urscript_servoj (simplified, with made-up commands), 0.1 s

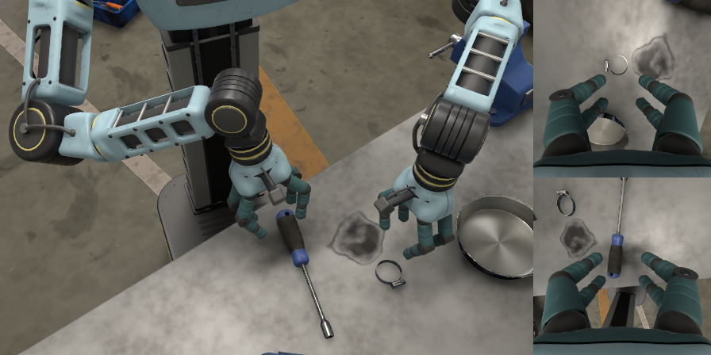R joints 49 26 -52 111 -129 100 -30, 467 -49 987, 23 19 -96, 8 -98 -17, 50, tips 19 -33 131, 19 33 131, -19 33 131, -19 -33 131. L joints 79 31 -81 78 -98 86 -124, 560 132 975, 5 -10 -99, -98 -17 -3, 42, tips 19 29 131, 19 -29 131, -19 -29 131, -19 29 131. Torso joints 747. Camera 903 -221 1726, -55 20 -81, 33 94 0
right: servoj([0.8609, 0.4561, -0.9162, 1.9421, -2.2454, 1.7421, -0.5284])
right: rq_move(142)
right: set_thumb([0.019, -0.033, 0.131])
right: set_index([0.019, 0.033, 0.131])
right: set_middle([-0.019, 0.033, 0.131])
right: set_ring([-0.019, -0.033, 0.131])
left: servoj([1.3824, 0.5412, -1.4102, 1.3648, -1.7100, 1.4940, -2.1631])
left: rq_move(160)
left: set_thumb([0.019, 0.029, 0.131])
left: set_index([0.019, -0.029, 0.131])
left: set_middle([-0.019, -0.029, 0.131])
left: set_ring([-0.019, 0.029, 0.131])
set_torso([0.747])

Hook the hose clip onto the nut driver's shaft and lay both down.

right: servoj([0.8511, 0.3283, -1.0097, 1.8076, -2.3475, 1.7486, -0.3922])
left: servoj([1.3705, 0.3544, -1.4718, 1.1190, -1.7503, 1.4978, -2.2714])
left: set_thumb([0.019, 0.029, 0.132])
